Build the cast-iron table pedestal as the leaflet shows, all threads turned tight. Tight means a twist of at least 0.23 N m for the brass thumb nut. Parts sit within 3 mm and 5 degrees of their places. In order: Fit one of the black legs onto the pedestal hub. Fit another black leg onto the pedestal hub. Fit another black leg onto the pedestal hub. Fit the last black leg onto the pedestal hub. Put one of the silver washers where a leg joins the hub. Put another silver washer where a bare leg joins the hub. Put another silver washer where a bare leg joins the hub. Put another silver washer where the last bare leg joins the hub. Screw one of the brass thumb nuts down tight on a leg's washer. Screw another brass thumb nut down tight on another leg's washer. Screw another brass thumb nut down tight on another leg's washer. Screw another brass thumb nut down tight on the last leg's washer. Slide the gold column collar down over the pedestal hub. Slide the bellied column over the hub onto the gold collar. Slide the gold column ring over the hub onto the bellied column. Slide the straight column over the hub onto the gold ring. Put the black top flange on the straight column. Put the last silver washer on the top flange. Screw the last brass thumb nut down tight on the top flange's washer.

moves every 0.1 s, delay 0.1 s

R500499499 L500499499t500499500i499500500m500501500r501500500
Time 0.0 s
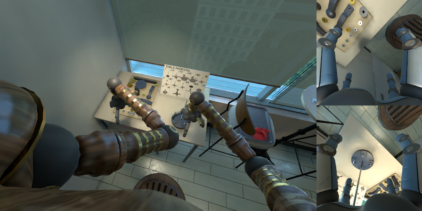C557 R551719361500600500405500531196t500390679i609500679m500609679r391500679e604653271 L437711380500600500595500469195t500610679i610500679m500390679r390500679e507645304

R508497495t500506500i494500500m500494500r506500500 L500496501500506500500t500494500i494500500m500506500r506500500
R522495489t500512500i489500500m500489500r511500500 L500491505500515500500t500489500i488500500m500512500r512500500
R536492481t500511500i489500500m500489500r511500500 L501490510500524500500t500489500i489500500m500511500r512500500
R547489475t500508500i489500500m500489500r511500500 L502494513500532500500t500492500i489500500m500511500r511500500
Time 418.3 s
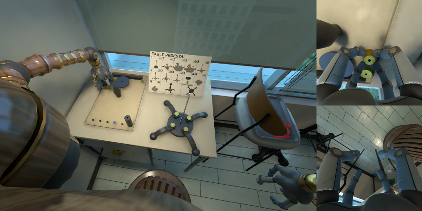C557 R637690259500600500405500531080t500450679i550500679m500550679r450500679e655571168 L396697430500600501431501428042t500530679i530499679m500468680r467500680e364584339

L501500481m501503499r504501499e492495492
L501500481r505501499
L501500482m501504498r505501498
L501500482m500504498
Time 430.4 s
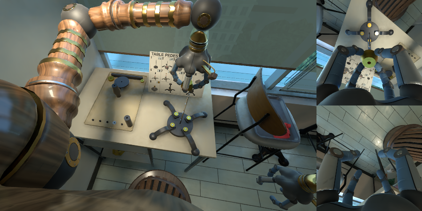C557 R637690259500600500405500531080t500450679i550500679m500550679r450500679e654571168 L531612355500600500464500407049t500534678i535500678m500465677r466500677e429557375

hold
L502502491499500500500
L506507483
L506509483
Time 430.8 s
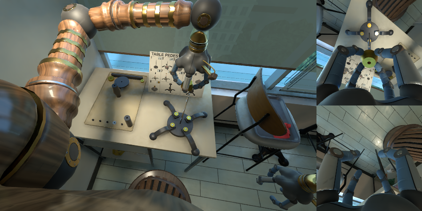C557 R637690259500600500405500531080t500450679i550500679m500550679r450500679e654571168 L531613354500600499464499407049t500534678i535500678m500465677r466500677e430557375

L504507487
L501504492499500500500
L499502497
L498500500
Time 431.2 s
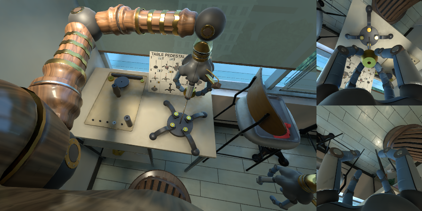C557 R637690259500600500405500531080t500450679i550500679m500550679r450500679e654571169 L534617349500600499464499407049t500534678i535500678m500465677r466500677e433559376

L498500500t499479490i479502490r531501483
Lt499479490m497527486
L498499500t499479490
L498499500t499479489
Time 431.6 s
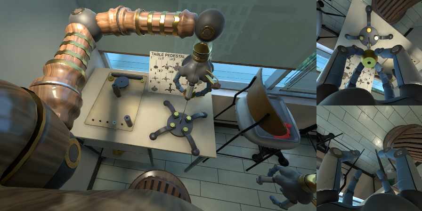C557 R637690259500600500405500531080t500450679i550500679m500550679r450500679e654571168 L534617349500600498464498407049t500534678i535500678m500465677r466500677e434560376

L497500499t499479489r531501482
L497499498t499479490
L498499497t499479490
L500499498t499479490r530501483
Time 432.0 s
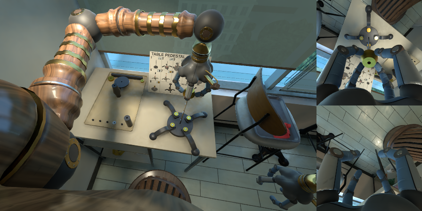C557 R637690259500600500405500531080t500450679i550500679m500550679r450500679e654571168 L533618349500600498464498407049t500534678i535500678m500465677r466500677e433560376

Lt499479490
L500499500t499479490
L499500500t499479490
L498501500t499479490
